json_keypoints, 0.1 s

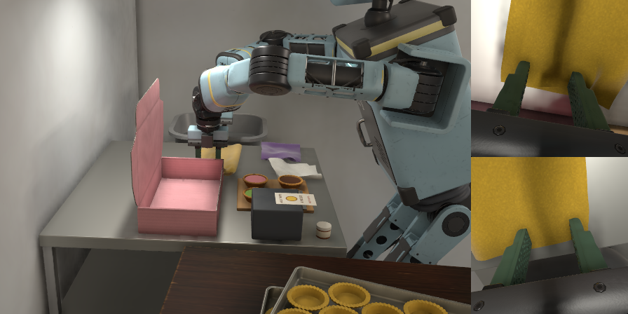R 532 -194 14, 0 0 -100, 100 -1 0, 42. L 540 25 15, -1 -1 -100, -100 2 1, 42. Base. Camera 458 1451 580, 0 -94 -35, -100 -1 3
{"right": {"points": [532.0, -194.6, 134.3, 500.8, -193.9, 14.3, 562.5, -194.7, 14.2]}, "left": {"points": [541.3, 26.3, 134.7, 509.0, 25.9, 15.1, 570.9, 24.7, 14.4]}, "base": [0.0, 0.0, 0.000]}

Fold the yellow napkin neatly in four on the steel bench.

{"right": {"points": [531.6, -194.5, 139.3, 500.7, -193.9, 19.3, 562.5, -194.7, 19.3]}, "left": {"points": [542.1, 26.3, 140.7, 509.9, 26.0, 21.0, 571.9, 25.0, 20.4]}}
